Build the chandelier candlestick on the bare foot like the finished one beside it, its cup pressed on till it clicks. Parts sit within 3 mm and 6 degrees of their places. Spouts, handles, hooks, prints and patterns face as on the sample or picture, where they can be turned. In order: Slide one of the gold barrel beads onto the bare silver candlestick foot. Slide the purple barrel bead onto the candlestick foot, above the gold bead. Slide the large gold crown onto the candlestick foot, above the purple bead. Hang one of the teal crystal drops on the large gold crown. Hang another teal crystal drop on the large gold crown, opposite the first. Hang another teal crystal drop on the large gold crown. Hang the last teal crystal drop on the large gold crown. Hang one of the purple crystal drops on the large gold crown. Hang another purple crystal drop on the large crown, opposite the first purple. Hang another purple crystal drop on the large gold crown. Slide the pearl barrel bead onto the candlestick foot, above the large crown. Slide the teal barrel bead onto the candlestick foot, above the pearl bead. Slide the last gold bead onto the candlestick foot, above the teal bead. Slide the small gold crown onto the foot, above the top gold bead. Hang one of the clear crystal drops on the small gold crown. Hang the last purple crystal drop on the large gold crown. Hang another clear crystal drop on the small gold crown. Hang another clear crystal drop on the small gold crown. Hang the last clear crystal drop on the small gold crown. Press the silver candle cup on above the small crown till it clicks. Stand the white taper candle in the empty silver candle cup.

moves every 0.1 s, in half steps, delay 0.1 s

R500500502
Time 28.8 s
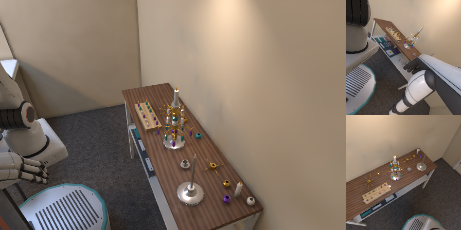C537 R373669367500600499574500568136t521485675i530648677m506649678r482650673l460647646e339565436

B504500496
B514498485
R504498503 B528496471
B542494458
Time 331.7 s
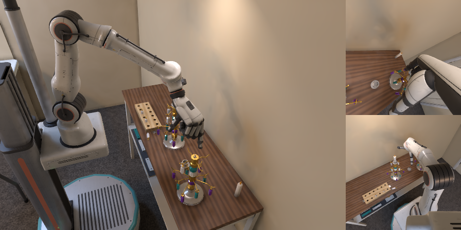C537 R519677444482598488583509445098t521485675i522647677m509562605r487555591l470555583e407567464

R493498504t500510501i500491501
R487498507t500512501i500488501
R484496510498498500500t500513500i500488500
R480496512t500512500i500489500
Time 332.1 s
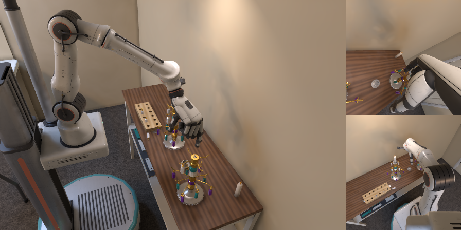C537 R517676445482598488583509445082t522496677i522635678m509562605r486557594l470556585e405566464

R475496515498500500500t500512500i500488500
R471496518498500500500t500513500i500488500
R468496523498498500500t500512500i500489500
R464498524496498501500t500511500i500488496
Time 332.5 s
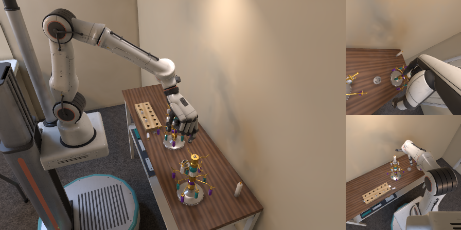C537 R512676448482597486584508446059t522511677i522621678m509562605r486557594l470556585e401566464

R463498526496498501500t500509496i500488489
R461498528496498501500t500509490i501488482
R459500531496498501500t501510483i502489483
R457500531496500501500i502490489
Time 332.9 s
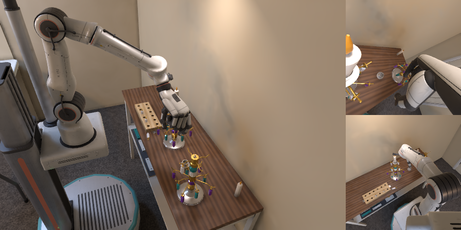C537 R504675454483597482585505447037t522525670i523603663m509562605r486557594l470556585e394565464

R456500534494498501500t500504490i501490496
R454502536494498501500t501507493i501494499
R456504536495498503500t501512495i500495500
R456506536495498503500
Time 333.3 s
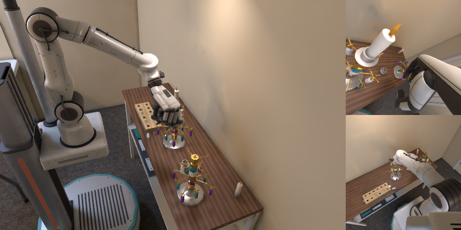C537 R494676462484596478585502448023t523533656i524593656m509562605r486557594l470556585e387565463

R457508538495498503500t499498501i500498499l500500499
R457510539496498503500t501505497i502489495m500500497r500501497l500500497
R459510539495496503500t501501500i500499500m499500500r500500501l501500500
R459512539495496503500t501503499i500499500r500500501l501500500
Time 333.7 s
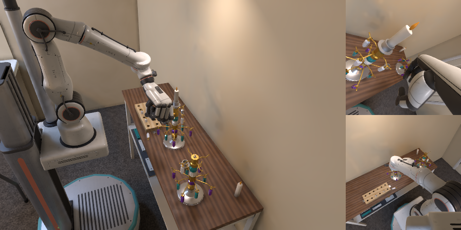C537 R485678470483595473586501449013t524540654i525586654m509562604r486557592l469556583e383565461

R461514541495496503500t501501502i499506503m500500502
R464518542495494503500t500501501
R468520541495494503500
R469524539495494505500
